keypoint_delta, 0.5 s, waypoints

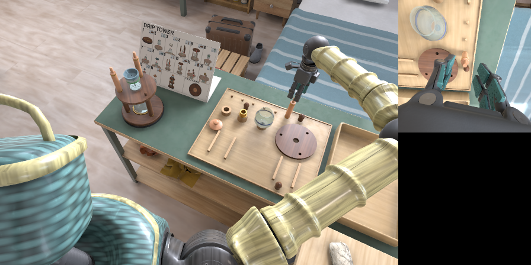R 402 878 771, 0 100 -1, 64 1 77, 51. Camera 1065, -2 84 55, 100 2 0

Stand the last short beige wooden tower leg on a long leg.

R500572501
